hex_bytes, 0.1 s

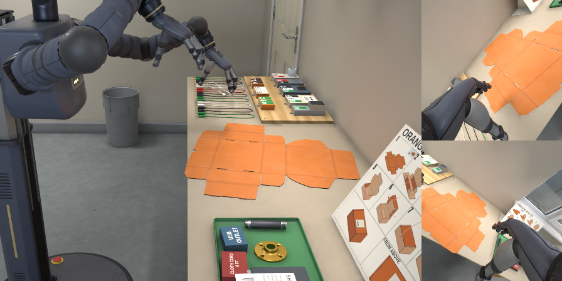R -80 310 1235, 0 100 0, 100 0 0, 96, tips 15 -12 123, 21 106 124, 4 106 125, -13 107 122, -28 104 102. L 33 492 1637, -12 99 3, -95 -13 28, 96, tips 15 12 123, 21 -106 124, 4 -106 125, -13 -107 122, -28 -104 102. Base. Camera 1505, 1 40 92, 100 -3 0

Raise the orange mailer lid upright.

8008008008008008000008008008008008008008008008008008008008008008007F67FC809800800800000800800800800800800800800800800800800800800800800800800
